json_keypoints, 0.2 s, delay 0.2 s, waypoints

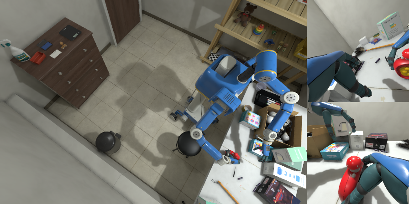R 488 -333 66, -7 67 -74, 99 11 0, 96, tips 15 -24 117, 21 105 123, 4 105 126. L 601 -218 169, 10 -31 -95, -69 66 -29, 85, tips 15 3 124, 21 -97 125, 4 -97 125. Base. Camera -11 -936 1531, -26 28 -92, 70 71 2
{"right": {"points": [496.1, -414.1, 154.0, 430.1, -339.5, 65.5, 545.5, -327.3, 65.8], "thumb": [14.5, -23.6, 117.5], "index": [21.4, 105.3, 123.4], "middle": [4.1, 104.9, 125.8]}, "left": {"points": [588.4, -181.1, 282.5, 564.2, -183.6, 153.8, 637.0, -252.7, 184.2], "thumb": [15.2, 3.1, 124.3], "index": [21.1, -96.5, 125.4], "middle": [3.7, -97.0, 125.3]}, "base": [0.0, 0.0, 0.000]}

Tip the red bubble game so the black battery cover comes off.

{"right": {"points": [496.6, -421.1, 149.8, 430.3, -339.9, 67.4, 545.8, -328.7, 67.3], "thumb": [13.1, -12.4, 120.8], "index": [20.8, 91.3, 126.9], "middle": [4.5, 93.0, 127.2]}, "left": {"points": [589.1, -180.1, 283.0, 564.7, -183.0, 154.3, 637.7, -251.9, 184.8]}}
